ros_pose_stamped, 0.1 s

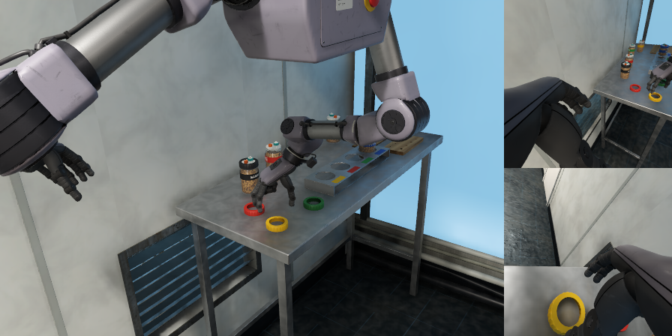R 259 -178 75, 0 0 -100, 64 77 0, 80, tips 15 -1 124, 25 94 126, 5 95 125, -11 40 65, -27 38 59. L 351 331 322, -30 -40 -87, -77 64 -2, 86, tips 16 3 124, 25 -97 126, 5 -97 126, -15 -97 122, -38 -96 106. Base. Camera -479 699 687, 63 -67 -39, -75 -66 -7
right_pose: {position: {x: 0.2591, y: -0.1779, z: 0.0754}, orientation: {x: -0.341, y: -0.940, z: 0.001, w: 0.000}}
right_gripper: {position: 0.0799}
right_thumb: {thumb_x: 0.0151, thumb_y: -0.0006, thumb_z: 0.1240}
right_index: {index_x: 0.0248, index_y: 0.0942, index_z: 0.1255}
right_middle: {middle_x: 0.0050, middle_y: 0.0946, middle_z: 0.1251}
right_ring: {ring_x: -0.0113, ring_y: 0.0404, ring_z: 0.0655}
right_little: {little_x: -0.0271, little_y: 0.0380, little_z: 0.0590}
left_pose: {position: {x: 0.3510, y: 0.3313, z: 0.3218}, orientation: {x: 0.409, y: -0.875, z: 0.119, w: 0.229}}
left_gripper: {position: 0.0858}
left_thumb: {thumb_x: 0.0155, thumb_y: 0.0035, thumb_z: 0.1243}
left_index: {index_x: 0.0251, index_y: -0.0975, index_z: 0.1258}
left_middle: {middle_x: 0.0050, middle_y: -0.0971, middle_z: 0.1257}
left_ring: {ring_x: -0.0153, ring_y: -0.0970, ring_z: 0.1218}
left_little: {little_x: -0.0383, little_y: -0.0956, little_z: 0.1065}
base: {forward: 0.0000, left: 0.0000, turn_left: 0.000}

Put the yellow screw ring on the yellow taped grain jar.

right_pose: {position: {x: 0.2591, y: -0.1789, z: 0.0644}, orientation: {x: -0.341, y: -0.940, z: 0.001, w: 0.000}}
right_gripper: {position: 0.0797}
right_thumb: {thumb_x: 0.0148, thumb_y: -0.0009, thumb_z: 0.1246}
right_index: {index_x: 0.0249, index_y: 0.0940, index_z: 0.1255}
right_middle: {middle_x: 0.0050, middle_y: 0.0950, middle_z: 0.1251}
right_ring: {ring_x: -0.0116, ring_y: 0.0407, ring_z: 0.0647}
right_little: {little_x: -0.0269, little_y: 0.0378, little_z: 0.0586}
left_pose: {position: {x: 0.3511, y: 0.3314, z: 0.3218}, orientation: {x: 0.409, y: -0.875, z: 0.119, w: 0.229}}
left_gripper: {position: 0.0862}
left_thumb: {thumb_x: 0.0154, thumb_y: 0.0035, thumb_z: 0.1243}
left_index: {index_x: 0.0251, index_y: -0.0981, index_z: 0.1257}
left_middle: {middle_x: 0.0050, middle_y: -0.0973, middle_z: 0.1257}
left_ring: {ring_x: -0.0152, ring_y: -0.0972, ring_z: 0.1217}
left_little: {little_x: -0.0381, little_y: -0.0949, little_z: 0.1066}
